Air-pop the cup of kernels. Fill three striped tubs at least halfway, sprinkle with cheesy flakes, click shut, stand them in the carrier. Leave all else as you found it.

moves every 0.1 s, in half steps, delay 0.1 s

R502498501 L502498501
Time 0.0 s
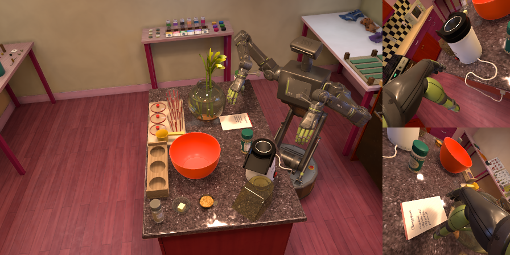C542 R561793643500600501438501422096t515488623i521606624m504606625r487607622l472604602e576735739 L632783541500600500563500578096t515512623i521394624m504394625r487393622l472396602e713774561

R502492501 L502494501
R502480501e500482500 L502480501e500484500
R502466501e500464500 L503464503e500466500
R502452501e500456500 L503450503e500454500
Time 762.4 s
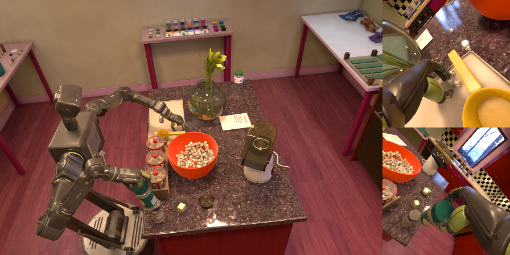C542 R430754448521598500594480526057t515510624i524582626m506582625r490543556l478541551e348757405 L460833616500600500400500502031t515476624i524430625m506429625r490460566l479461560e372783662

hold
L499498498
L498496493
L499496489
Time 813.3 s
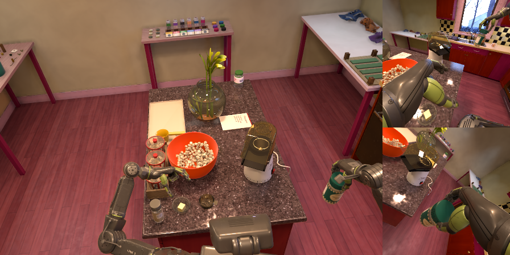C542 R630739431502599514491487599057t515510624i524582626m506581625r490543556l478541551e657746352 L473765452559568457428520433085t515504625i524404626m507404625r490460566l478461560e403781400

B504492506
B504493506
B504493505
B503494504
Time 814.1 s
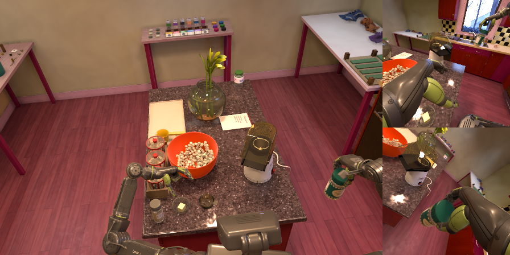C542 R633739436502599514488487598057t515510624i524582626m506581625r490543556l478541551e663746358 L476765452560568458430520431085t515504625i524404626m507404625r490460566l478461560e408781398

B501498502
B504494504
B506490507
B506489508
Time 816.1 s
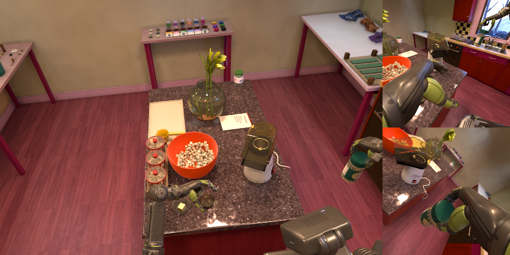C542 R662739457499599514463487592057t515510624i524582626m506581625r490543556l478541551e708746388 L506765433569568475450520416085t515504625i524404626m507404625r490460566l478461560e451781365

B498436543
B498438542
B498440540
B498443538
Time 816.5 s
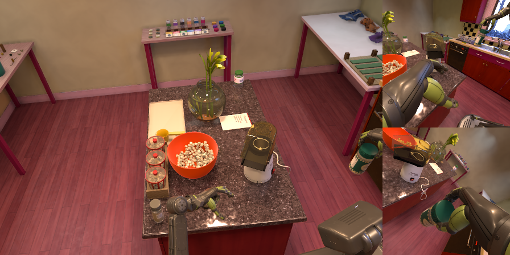C542 R675739469497599514452486587057t515510624i524582626m506581625r490543556l478541551e729746406 L523765424571568485461520410085t515504625i524404626m507404625r490460566l478461560e477781350

B498447536
B498453533
B498459528
B498465523
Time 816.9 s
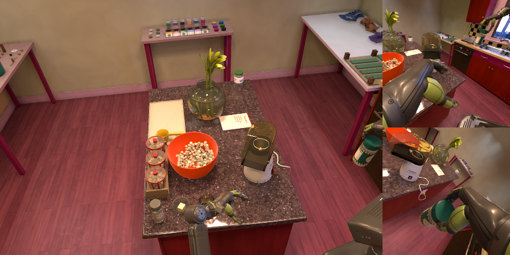C542 R684739480495599513443486581057t515510624i524582626m506581625r490543556l478541551e745746424 L538765419573568492471520406085t515504625i524404626m507404625r490460566l478461560e501781340

B499471519
B499479515
B499486509
B499494504
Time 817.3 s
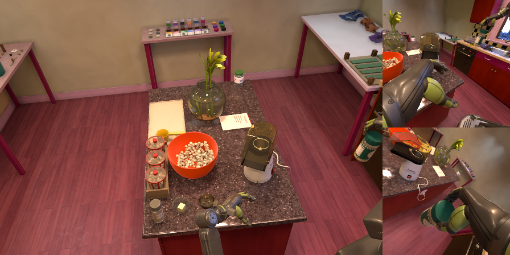C542 R688739486494599513439487578057t515510624i524582626m506581625r490543556l478541551e753746435 L545765418573568496476520405085t515504625i524404626m507404625r490460566l478461560e514781336

hold
B500499502
B501497503
B501495504
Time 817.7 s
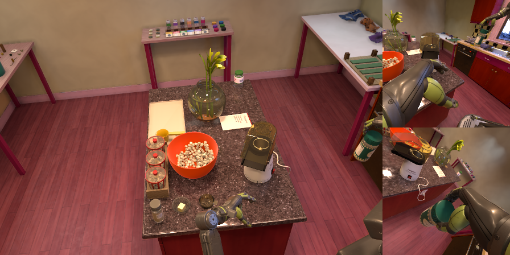C542 R687739486495599513438487577057t515510624i524582626m506581625r490543556l478541551e754746436 L544766416573568497477520405085t515504625i524404626m507404625r490460566l478461560e516781335

B501493505
B501491507
B501491508
B501491508
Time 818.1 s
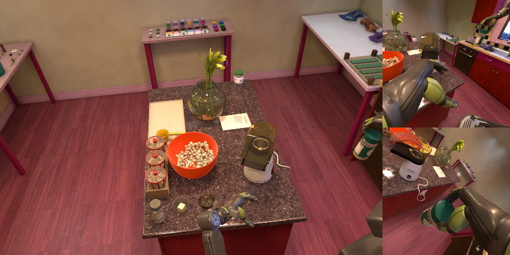C542 R688739489494599513437487576057t515510624i524582626m506581625r490543556l478541551e755746439 L547765417573568498478520404085t515504625i524404626m507404625r490460566l478461560e519781335

B502490508
B502490509
B502490509
B501490509
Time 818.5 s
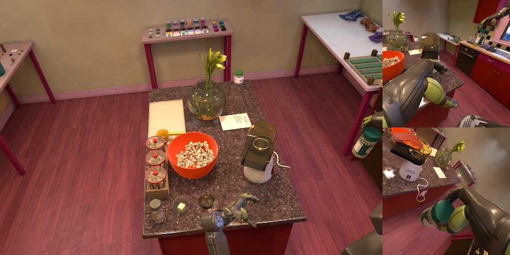C542 R688739492494599513435487575057t515510624i524582626m506581625r490543556l478541551e756746444 L549765416573568500481520404085t515504625i524404626m507404625r490460566l478461560e523781334

B501491508
B501491507
B501492506
B501493506
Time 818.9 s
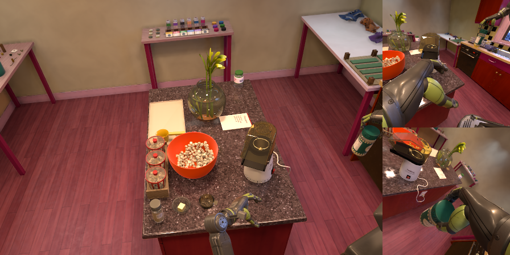C542 R688739495494599512433486573057t515510624i524582626m506581625r490543556l478541551e758746449 L551765416573568501483520403085t515504625i524404626m507404625r490460566l478461560e527781333

B501495505
B501496504
hold
B500499501
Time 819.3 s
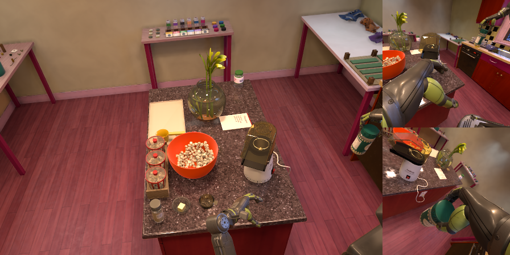C542 R688739497493599512432487572057t515510624i524582626m506581625r490543556l478541551e759746452 L552765416573568502485520403085t515504625i524404626m507404625r490460566l478461560e530781332

B500499501
B500498502
B500496503
B501495504
